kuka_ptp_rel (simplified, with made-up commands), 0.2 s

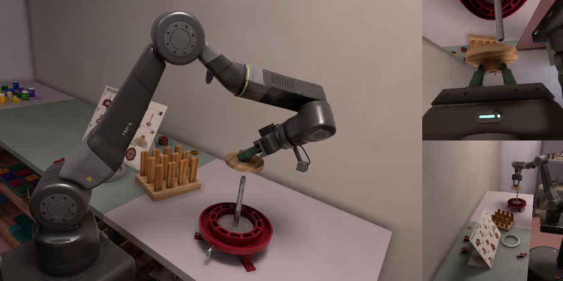R joints 40 39 61 39 111 54, 469 -235 294, 0 76 -65, -100 0 0, 39. Torso joints 452. Base. Camera -245 -596 643, 77 52 -38, 60 -80 11

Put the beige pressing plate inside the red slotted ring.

PTP_REL {A1 1.87, A2 0.14, A3 1.25, A4 -1.11, A5 -0.01, A6 -2.42}
GRIP(0.0)
